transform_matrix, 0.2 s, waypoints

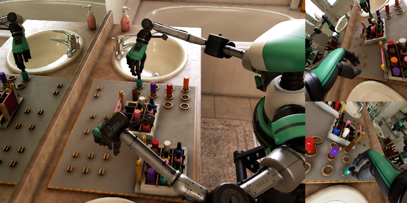R 615 -383 101, 2 4 -100, 37 93 5, 18, tips 15 31 125, 23 63 126, 6 64 125, -10 40 66, -21 39 60. L 600 197 204, 0 -1 -100, -50 87 -1, 14, tips 15 -32 124, 24 -61 125, 6 -61 126, -10 -40 66, -21 -40 59. Base. Camera 391 873 972, 10 -76 -64, -99 -12 -1
right matrix: -0.929 0.368 0.024 0.615 0.369 0.929 0.040 -0.383 -0.007 0.046 -0.999 0.101; gripper: 0.018; thumb: 0.015 0.031 0.125; index: 0.023 0.063 0.126; middle: 0.006 0.064 0.125; ring: -0.010 0.040 0.066; little: -0.021 0.039 0.060
left matrix: -0.866 -0.499 0.002 0.600 -0.499 0.866 -0.006 0.197 0.001 -0.007 -1.000 0.204; gripper: 0.014; thumb: 0.015 -0.032 0.124; index: 0.024 -0.061 0.125; middle: 0.006 -0.061 0.126; ring: -0.010 -0.040 0.066; little: -0.021 -0.040 0.059
base: 0.000 0.000 0.000

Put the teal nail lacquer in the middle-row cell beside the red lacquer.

right matrix: -0.929 0.369 0.024 0.615 0.369 0.928 0.040 -0.382 -0.008 0.047 -0.999 0.091; gripper: 0.009; thumb: 0.015 0.035 0.125; index: 0.023 0.056 0.126; middle: 0.006 0.059 0.125; ring: -0.010 0.040 0.065
left matrix: -0.866 -0.499 0.003 0.600 -0.499 0.866 -0.007 0.197 0.001 -0.007 -1.000 0.205; ring: -0.010 -0.040 0.065; little: -0.022 -0.040 0.058
